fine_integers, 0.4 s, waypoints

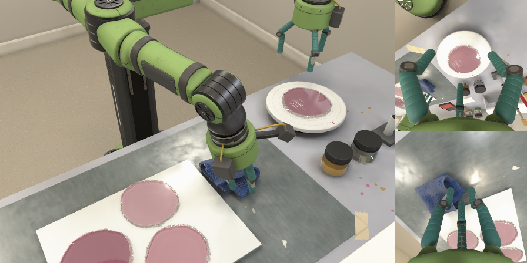R 661 -93 897, 6 26 -96, 99 9 9, 33. L 488 215 982, 0 0 -100, 0 100 0, 102. Camera 997 -416 1451, -62 40 -68, 54 84 0
66086,-9312,89680,-20074,-22200,-3537,3251,48782,21539,98182,-1,-31415,-6,10200

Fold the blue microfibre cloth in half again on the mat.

65871,-9133,87315,-20036,-22222,-3617,3253,48775,21588,98180,1,-31416,1,10200
